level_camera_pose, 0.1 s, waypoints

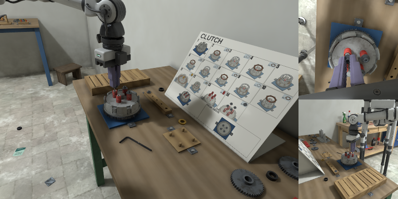R -106 275 567, -1 100 0, 61 0 79, 9. Base. Camera 392, 3 51 86, 100 -5 0
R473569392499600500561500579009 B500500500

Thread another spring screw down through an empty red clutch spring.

R474569392499600500562500579000
